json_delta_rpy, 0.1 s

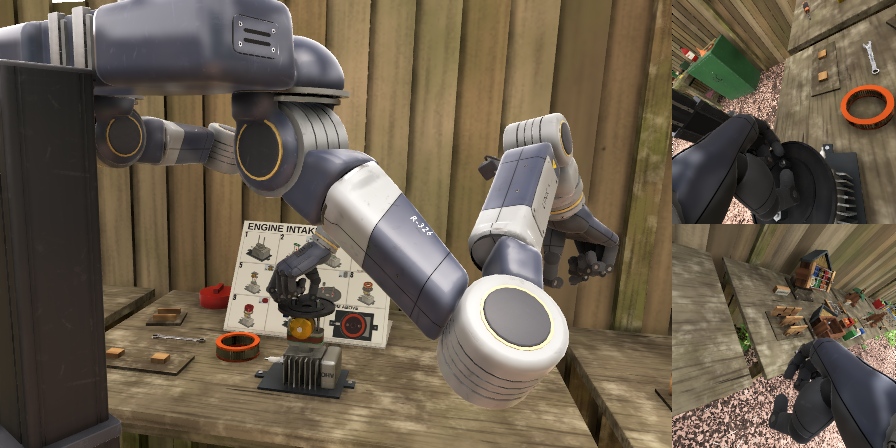R 433 -431 310, 0 0 -100, 94 -34 0, 11, tips 17 29 107, 18 66 108, 6 44 74, -10 40 66, -21 39 59. L 404 82 166, -1 0 -100, 85 -53 -1, 10, tips 18 -29 106, 18 -65 108, 6 -43 71, -10 -40 62, -22 -40 56. Base. Camera -352 -630 533, 77 62 -18, 63 -77 3

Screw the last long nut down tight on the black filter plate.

{"left": {"position": {"x": 0.5, "y": -0.7, "z": 2.1}, "rotation": {"roll": -0.1, "pitch": -0.2, "yaw": 10.0}, "ring": {"ring_x": 0.0, "ring_y": 0.2, "ring_z": 1.5}, "little": {"little_x": -0.2, "little_y": 0.1, "little_z": 0.9}}}
